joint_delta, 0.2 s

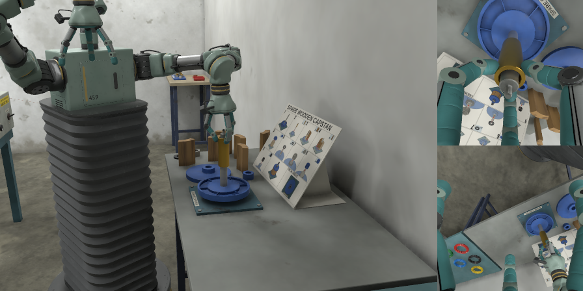R joints 128 36 -79 106 -104 142 116, 350 -156 486, 0 0 -100, 0 100 0, 142, tips 0 -82 147, 71 41 147, -71 41 147. L joints 98 33 -93 89 129 -111 131, 556 187 219, 4 4 -100, -77 -63 -6, 30, tips 0 23 145, 20 -12 146, -20 -11 146. Torso joints 387. Base. Camera 1492 -688 599, -70 64 -30, 67 74 0

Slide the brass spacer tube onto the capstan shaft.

R504499498496500503495500 L482498465586369532577485t500477488i469517480m530517479 T498 B500500500
